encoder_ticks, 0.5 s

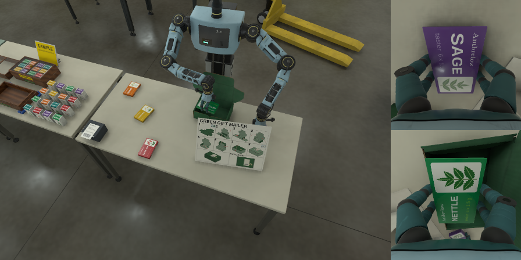R joints 60 8 -81 88 60 -93 -93, 406 39 922, -1 -2 -100, -98 18 1, 78, tips 19 -46 131, 19 48 132, -19 47 132, -19 -46 132. L joints 47 63 -77 82 74 -62 -140, 446 399 814, 0 0 -100, 94 33 0, 77, tips 19 45 131, 19 -48 131, -19 -48 132, -19 46 132. Torso joints 793. Base. Camera 1423 316 2190, -52 -20 -83, -29 96 -4
2726,2143,1127,3045,2733,986,985,78,19,-46,131,19,48,132,-19,47,132,-19,-46,132,2586,2760,1172,2976,2888,1340,457,77,19,45,131,19,-48,131,-19,-48,132,-19,46,132,793,0,0,2048

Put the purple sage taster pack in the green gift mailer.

2742,2067,1118,2959,2733,1004,917,63,19,-34,131,19,27,131,-19,28,131,-19,-28,131,2586,2758,1171,2973,2888,1339,456,62,19,32,131,19,-26,131,-19,-26,131,-19,26,130,793,0,0,2048
